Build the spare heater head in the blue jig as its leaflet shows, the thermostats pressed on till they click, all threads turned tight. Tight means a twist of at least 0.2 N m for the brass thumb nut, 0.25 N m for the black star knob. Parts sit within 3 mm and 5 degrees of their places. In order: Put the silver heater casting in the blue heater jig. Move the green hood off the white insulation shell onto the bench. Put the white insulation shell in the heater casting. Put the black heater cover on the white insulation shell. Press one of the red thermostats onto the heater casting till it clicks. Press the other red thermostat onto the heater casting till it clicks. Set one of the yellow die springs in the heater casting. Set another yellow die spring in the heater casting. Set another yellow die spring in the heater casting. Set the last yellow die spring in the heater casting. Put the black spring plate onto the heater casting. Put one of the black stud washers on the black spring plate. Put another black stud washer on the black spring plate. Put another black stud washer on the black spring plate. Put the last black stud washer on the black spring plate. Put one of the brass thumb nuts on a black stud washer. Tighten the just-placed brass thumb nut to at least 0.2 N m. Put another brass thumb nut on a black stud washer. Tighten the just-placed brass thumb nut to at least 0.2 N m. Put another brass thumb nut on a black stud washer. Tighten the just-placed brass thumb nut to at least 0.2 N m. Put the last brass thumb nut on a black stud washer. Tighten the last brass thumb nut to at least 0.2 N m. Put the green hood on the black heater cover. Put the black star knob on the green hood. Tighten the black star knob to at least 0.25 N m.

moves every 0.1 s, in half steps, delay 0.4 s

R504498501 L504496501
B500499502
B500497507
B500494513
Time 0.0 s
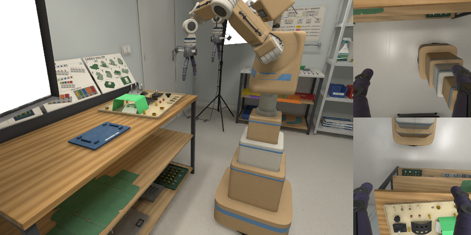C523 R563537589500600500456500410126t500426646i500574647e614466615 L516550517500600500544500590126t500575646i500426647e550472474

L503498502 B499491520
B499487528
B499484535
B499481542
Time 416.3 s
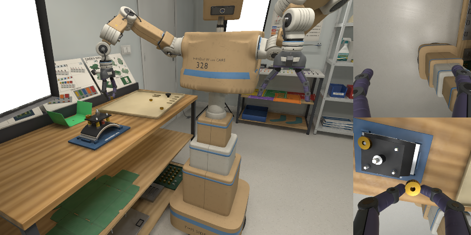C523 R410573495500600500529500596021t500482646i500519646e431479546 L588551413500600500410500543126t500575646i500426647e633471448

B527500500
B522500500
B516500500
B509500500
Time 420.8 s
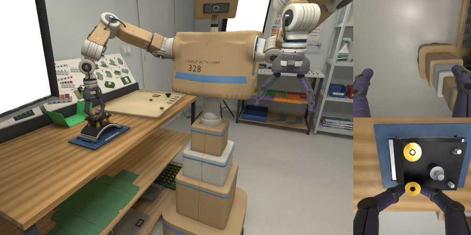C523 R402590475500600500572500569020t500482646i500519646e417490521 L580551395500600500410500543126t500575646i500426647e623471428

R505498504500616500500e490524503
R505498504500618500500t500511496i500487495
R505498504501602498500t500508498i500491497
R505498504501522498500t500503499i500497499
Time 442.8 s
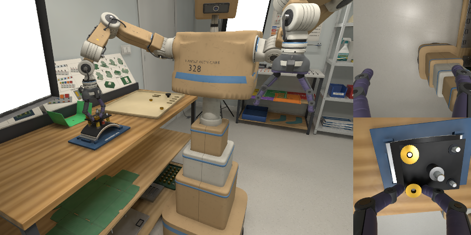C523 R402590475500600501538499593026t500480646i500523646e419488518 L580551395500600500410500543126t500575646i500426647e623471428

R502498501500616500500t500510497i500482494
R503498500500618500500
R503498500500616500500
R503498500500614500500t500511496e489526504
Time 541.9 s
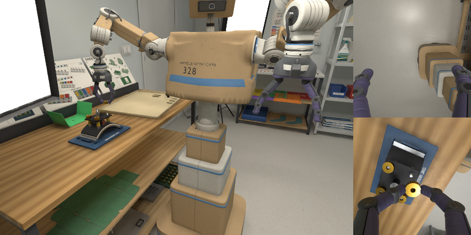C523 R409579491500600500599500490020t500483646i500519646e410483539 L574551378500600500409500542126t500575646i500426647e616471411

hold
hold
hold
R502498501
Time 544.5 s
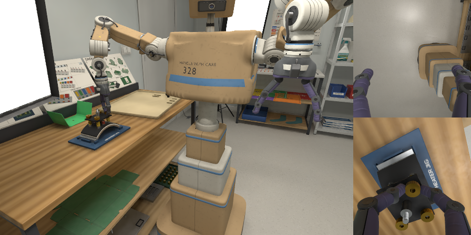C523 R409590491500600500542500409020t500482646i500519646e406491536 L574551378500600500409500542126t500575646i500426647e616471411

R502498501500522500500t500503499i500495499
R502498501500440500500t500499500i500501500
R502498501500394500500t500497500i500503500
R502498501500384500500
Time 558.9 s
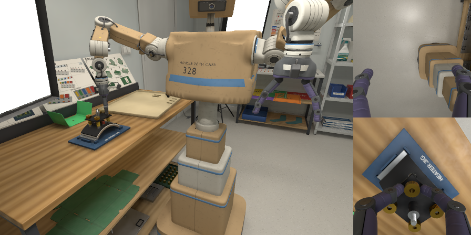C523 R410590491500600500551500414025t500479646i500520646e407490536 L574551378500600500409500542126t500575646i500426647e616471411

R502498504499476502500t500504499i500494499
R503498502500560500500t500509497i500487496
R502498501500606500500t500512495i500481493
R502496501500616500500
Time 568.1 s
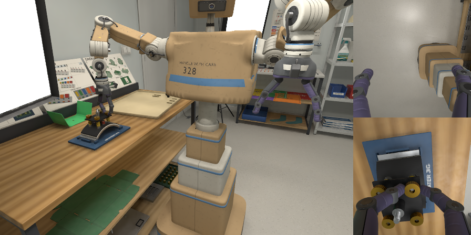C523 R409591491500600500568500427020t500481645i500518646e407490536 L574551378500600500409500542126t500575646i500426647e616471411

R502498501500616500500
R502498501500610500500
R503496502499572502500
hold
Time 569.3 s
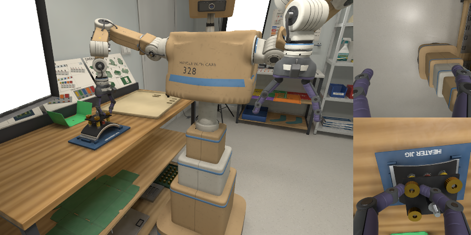C523 R409591491500600500454500411020t500481646i500518646e406493537 L574551378500600500409500542126t500575646i500426647e616471411

R503496502501382498500
R502496501500382500500i500501500
R500496503502386501500t500499500
R500496503500382500500i500501500
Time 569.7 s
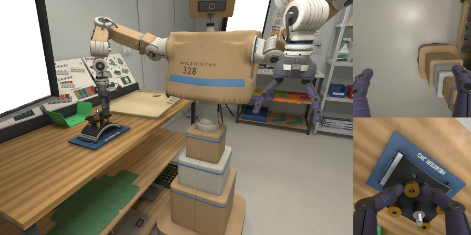C523 R410591491499600500532500405026t500478646i500521646e406491536 L574551378500600500409500542126t500575646i500426647e616471411

R503496502500398500500t500504500i500496500
R503496502500476500500t500504499i500495499
R503498502500562500500t500504500i500496500
R502498501500606500500t500503499i500495498
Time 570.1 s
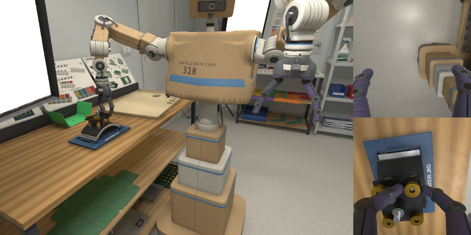C523 R409591491500600500595500470027t500477646i500522646e407489535 L574551378500600500409500542126t500575646i500426647e616471411

R502498501500614500500t500507498i500488496
R502498501500618500500t500512495i500481492
R502498501500618500500i500482493
R500496503500618500500t500513495i500482493
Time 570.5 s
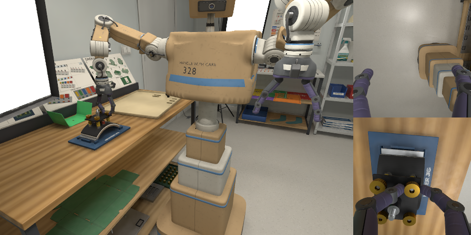C523 R410591491500600500576500435022t500480646i500519646e407490536 L574551378500600500409500542126t500575646i500426647e616471411

R500496503500618500500t500512496
R502496501500618500500
R503496502500602500500t500509497i500486495
R503496502500524500500t500503499i500495499
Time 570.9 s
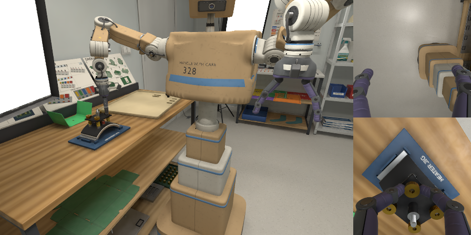C523 R410591491500600500513501401020t500481645i500518646e406491536 L574551378500600500409500542126t500575646i500426647e616471411

R502496501500440500500t500499500i500501500
R502496501500394500500t500498500i500502500
R503498502500386500500
R503498502500384500500
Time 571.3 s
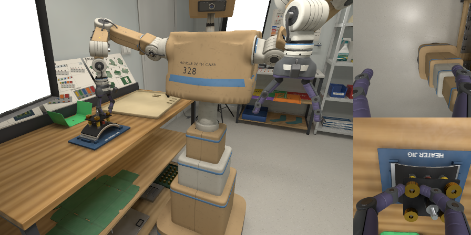C523 R410591491500600501463501407021t500481645i500519646e406492536 L573551378500600500409500542126t500575646i500426647e616471411

R500498503500384500500
R500496503500384500500
R502496501499386502500
R503496502499384502500
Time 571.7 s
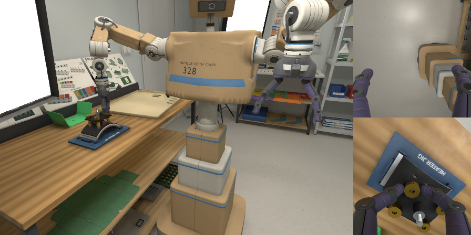C523 R410591491500600501532501405025t500479646i500520646e406491535 L574551378500600500409500542126t500575646i500426647e616471411

R503496502500398500500t500503500i500497500
R502496501500474500500t500504499i500494498
R502498501500560500500t500508498i500487496
R502498501500606500500t500512496i500482493
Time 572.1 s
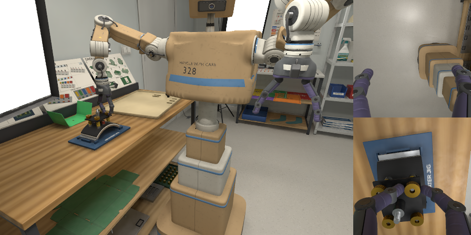C523 R410591491499600500595501469025t500479645i500521646e407489535 L574551378500600500409500542126t500575646i500426647e616471411

R502498501500616500500t500511496
R502496501500616500500t500512496i500482494
R502496501500620500500
R502498501500618500500
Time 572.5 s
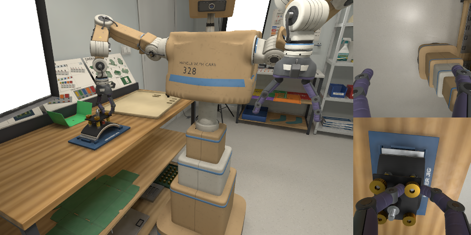C523 R410591491499600500576501435020t500481645i500518646e407489535 L574551378500600500409500542126t500575646i500426647e616471411

R500498503500616500500
R500498503500616500500
R503498502500600500500t500509497i500487495
R503498502499522502500t500503499i500495499
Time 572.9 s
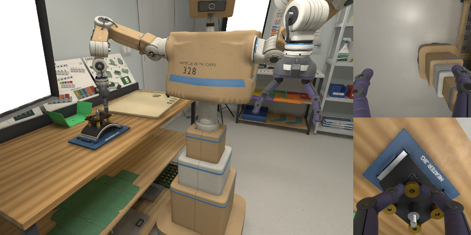C523 R410591491500600501512501401020t500481646i500518646e406491535 L574551378500600500409500542126t500575646i500426647e616471411

R502498501499440502500t500499500i500501500
R502496501500394500500t500497500i500503500
R500496503500384500500
R502498504500382500500
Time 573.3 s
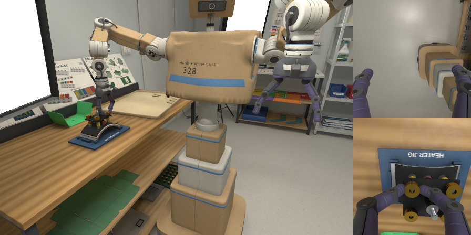C523 R410591491500600500463500407021t500481646i500518646e406492536 L574551378500600500409500542126t500575646i500426647e616471411

R503498502500382500500
R502496501500384500500
R502496501500384500500
R502496501500384500500t500499500i500501500
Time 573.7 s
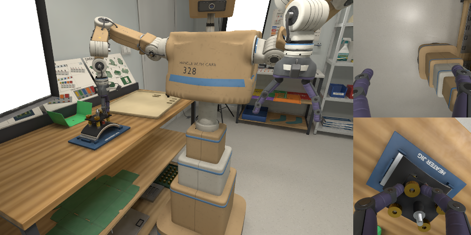C523 R410591491500600500542500409026t500478646i500521646e406491536 L574551378500600500409500542126t500575646i500426647e616471411

R503496502500400500500t500504500i500496500
R502496501499476502500t500503499i500495499
R502498501499560502500t500503500i500497500
R502498501500606500500t500503499i500495498
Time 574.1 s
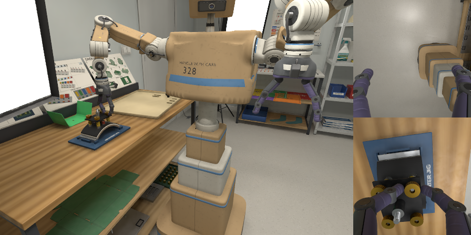C523 R409591491500600500595500469027t500478646i500521646e407489535 L574551378500600500409500542126t500575646i500426647e616471411

R503498502500618500500t500507498i500488496
R503498502500618500500t500512496i500482493
R502496501500618500500t500511496
R500496503500616500500t500513496i500483494
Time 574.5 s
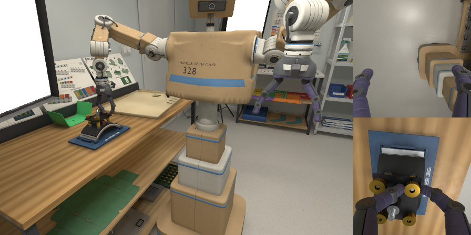C523 R409591491500600500576500435022t500480646i500519646e407490535 L574551378500600500409500542126t500575646i500426647e616471411

R500498503500616500500
R503498502500616500500i500482493
R502496501500608500500
R502496501500570500500
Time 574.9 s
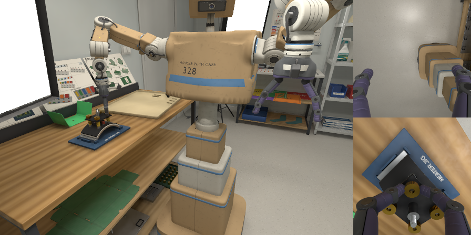C523 R409591491500600501502501400020t500482645i500518646e406491536 L574551378500600500409500542126t500575646i500426647e616471411

hold
hold
hold
R502498501500454500500t500506498i500491497
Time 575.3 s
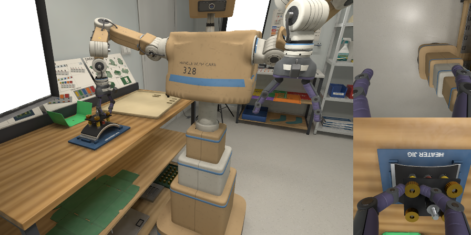C523 R410591491500600501445501417019t500482646i500518646e406492536 L574551378500600500409500542126t500575646i500426647e616471411

R502498501498408499500t500501500i500499500
R502496501498386499500t500498500i500502500
R503496502498386499500t500497500i500503500
R502498504500382500500
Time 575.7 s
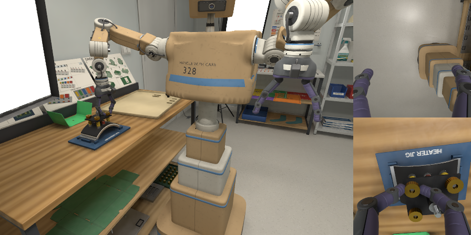C523 R410591491500600501452501412020t500482646i500518646e406492536 L574551378500600500409500542126t500575646i500426647e616471411

R500498503499384502500
R502496501499382502500t500499500
R502496501500384500500
R503496502500384500500
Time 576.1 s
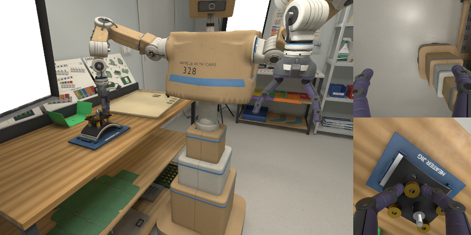C523 R410591491501600500532500405026t500478646i500521646e406491536 L574551378500600500409500542126t500575646i500426647e616471411

R502496501500400500500t500504500i500496501
R502496501500476500500t500504499i500496499
R502498501500562500500t500504500i500497500
R502498501499608502500t500504499i500494498
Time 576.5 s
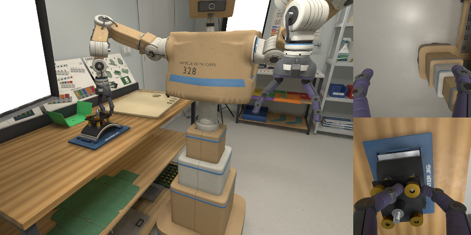C523 R410591491500600500595500470027t500478646i500521646e407489535 L574551378500600500409500542126t500575646i500426647e616471411

R503496502499616502500t500509497i500487496
R503496502500616500500t500513495i500481493
R503498502500616500500
R502498501500616500500t500514495i500482493
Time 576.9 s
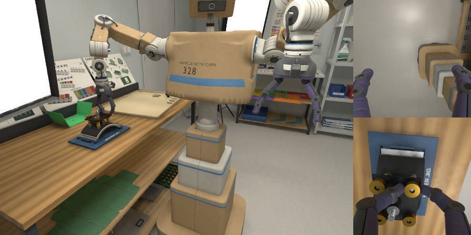C523 R409591491500600500575500434022t500481646i500519646e407490535 L574551378500600500409500542126t500575646i500426647e616471411

R503496502498616499500t500513495
R503496502498616499500
R502498501500602500500t500510497i500486495
R502498501500524500500t500503499i500495499
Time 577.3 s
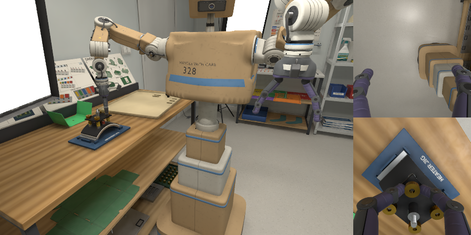C523 R409591491500600500512500401020t500481646i500518646e406491536 L574551378500600500409500542126t500575646i500426647e616471411

R502496501500440500500t500499500i500501500
R503496502500392500500t500497500i500503500
R503498502500382500500
R502498501500384500500
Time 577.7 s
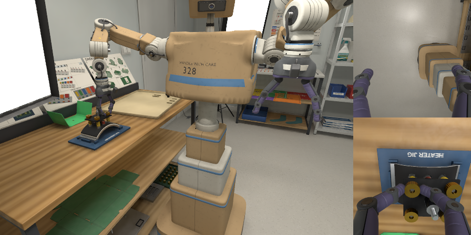C523 R410591491500600500462500408021t500481646i500519646e406493537 L574551378500600500409500542126t500575646i500426647e616471411

R502496501499386502500
R500496503499382502500t500499500i500501500
R500496503500382500500
R502496501500384500500
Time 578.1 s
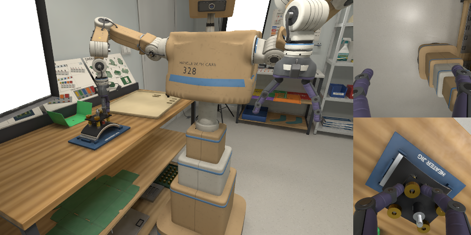C523 R410591491501600500532500405026t500478646i500521646e406491536 L574551378500600500409500542126t500575646i500426647e616471411

R502496501500400500500t500504500i500496500
R503498502500478500500t500504499i500495499
R503498502500560500500t500504500i500496500
R503496502500606500500t500504499i500495499
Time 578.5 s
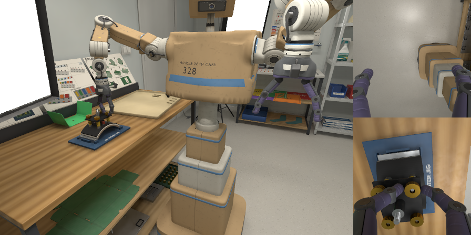C523 R409591491501600500592499461028t500477646i500522646e407489535 L574551378500600500409500542126t500575646i500426647e616471411

R502496501500614500500t500509497i500488496
R502498501500616500500t500513495i500482493
R502498501500618500500
R502496501500616500500t500513495i500481493
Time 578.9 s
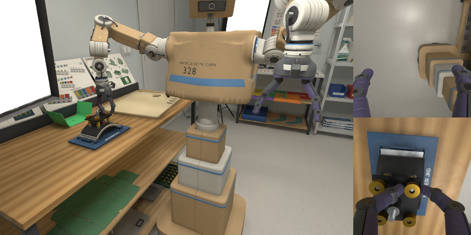C523 R410591491501600500582499442022t500480646i500519646e407490536 L574551378500600500409500542126t500575646i500426647e616471411

R502496501500616500500i500482493
R502496501500618500500
R503496502500610500500
R503496502500572500500
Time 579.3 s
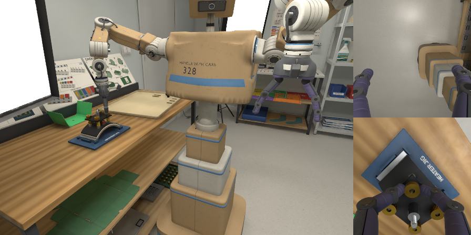C523 R410591491501600500513500401020t500481645i500518646e406492537 L574551378500600500409500542126t500575646i500426647e616471411

R502496501500528500500
hold
hold
R503496502499454502500t500510497i500486495
